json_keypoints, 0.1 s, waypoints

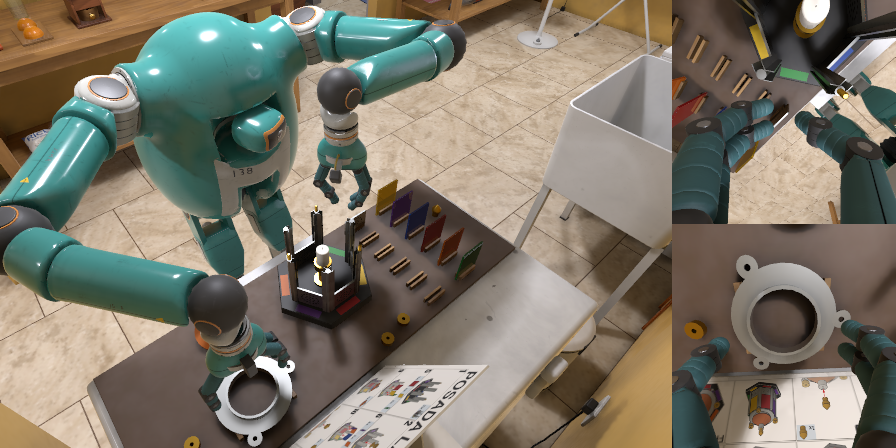R 536 -286 87, -1 1 -100, 0 100 1, 104, tips 0 -61 145, 12 60 147, -12 60 147. L 388 48 180, 4 2 -100, -79 -61 -5, 19, tips 0 19 145, 12 -18 147, -12 -17 147. Base. Camera 847 -362 777, -51 44 -74, 65 76 0
{"right": {"points": [536.8, -287.5, 207.1, 535.7, -347.9, 86.3, 535.8, -224.0, 87.9], "thumb": [0.0, -60.9, 145.4], "index": [11.5, 60.1, 146.9], "middle": [-11.5, 59.9, 146.5]}, "left": {"points": [383.0, 45.0, 299.8, 372.8, 35.8, 179.0, 403.7, 59.8, 180.9], "thumb": [0.0, 18.8, 145.3], "index": [11.5, -17.7, 146.6], "middle": [-11.5, -17.2, 146.7]}, "base": [0.0, 0.0, 0.000]}

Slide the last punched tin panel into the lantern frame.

{"right": {"points": [536.4, -287.6, 207.2, 535.2, -348.3, 86.5, 535.4, -224.0, 88.0], "thumb": [0.0, -61.4, 146.1], "index": [11.5, 60.5, 146.8], "middle": [-11.5, 59.6, 147.2]}, "left": {"points": [360.7, 87.9, 267.8, 348.9, 83.7, 146.8, 386.3, 93.6, 149.1], "thumb": [0.0, 18.9, 145.3], "index": [11.5, -18.5, 145.4], "middle": [-11.5, -17.7, 146.0]}, "base": [-0.1, -0.2, 0.000]}
